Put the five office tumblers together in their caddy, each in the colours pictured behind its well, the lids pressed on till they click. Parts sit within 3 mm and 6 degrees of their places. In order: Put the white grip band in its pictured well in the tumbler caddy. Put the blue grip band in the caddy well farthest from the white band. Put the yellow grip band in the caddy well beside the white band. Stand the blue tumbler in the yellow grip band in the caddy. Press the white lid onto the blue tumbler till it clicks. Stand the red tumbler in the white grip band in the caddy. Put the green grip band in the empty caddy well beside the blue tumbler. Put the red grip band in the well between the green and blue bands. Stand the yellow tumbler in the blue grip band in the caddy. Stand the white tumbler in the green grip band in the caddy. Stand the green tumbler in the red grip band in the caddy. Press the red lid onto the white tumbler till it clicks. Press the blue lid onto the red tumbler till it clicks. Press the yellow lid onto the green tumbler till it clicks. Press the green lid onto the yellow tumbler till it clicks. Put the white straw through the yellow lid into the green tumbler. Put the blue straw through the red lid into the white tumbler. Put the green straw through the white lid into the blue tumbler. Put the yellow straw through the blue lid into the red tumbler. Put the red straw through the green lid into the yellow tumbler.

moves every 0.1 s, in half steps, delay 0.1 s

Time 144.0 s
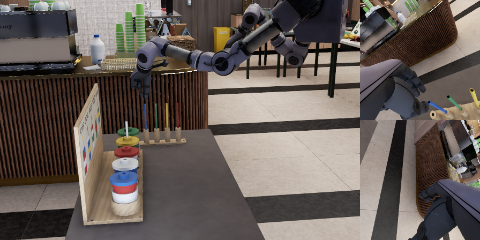C518 R571588772523595521414510550096t515488623i526605624m505606625r484606622l460602603e644587767 L460617692500600500532500405018t515469625i522436626m505437625r489460566l473462559e541571645

L502544501500510500500t500498500i500503500m500501500
L502542501t500495500i499506500m500505500
L500532500500500500500t500495500i499506500
L498518499t500495500i499506500m500505500
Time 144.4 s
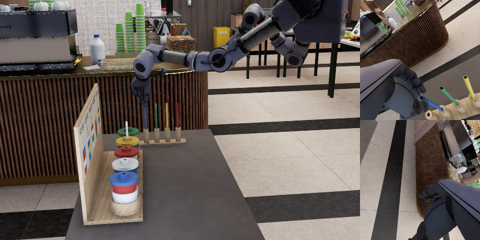C518 R571588772523595521414510550096t515488623i526605624m505606625r484606622l460602603e644587767 L460625693500600500525500403011t515466625i522440626m505440625r489460566l473462559e539569645

Lt500495500i499506500m500505500
Lt500495500i499507499m500505500
Lt500495500m500505500
L500498500t500497499i500502499m500501499
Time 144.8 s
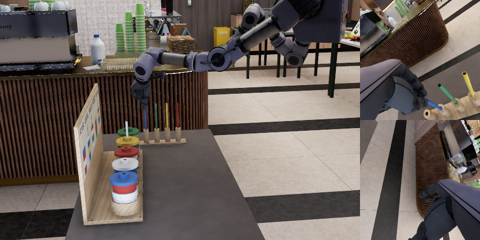C518 R571588772523595521414510550096t515488623i526605624m505606625r484606622l460602603e644587767 L460627692500600500525500403001t515462625i521447626m505445626r489460566l473462559e539569645

L500484500r500500499l500500499
L500466500r500500498
L500440500t501497499
L501422498l500500499
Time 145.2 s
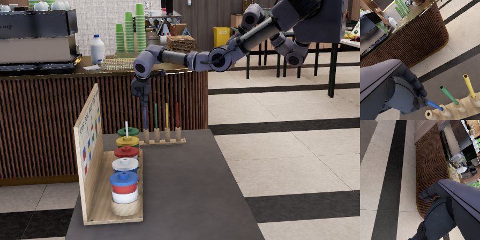C518 R571588772523595521414510550096t515488623i526605624m505606625r484606622l460602603e644587767 L460621692500600500526500403001t515462625i521447625m505444625r489460564l473462558e540569644

L502426484
L503444465501498498500
L505452437501496498500
L510456417498496499500
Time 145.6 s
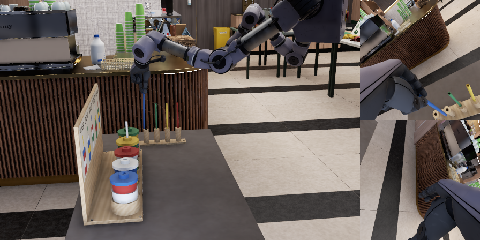C518 R571588772523595521414510550096t515488623i526605624m505606625r484606622l460602603e644587767 L460606687500600500527501404001t515461625i521447625m505445625r489460564l473462558e540573640

L508456405498496499500
L508456403501494498500
L505460400501494498500
L500466400498496499500
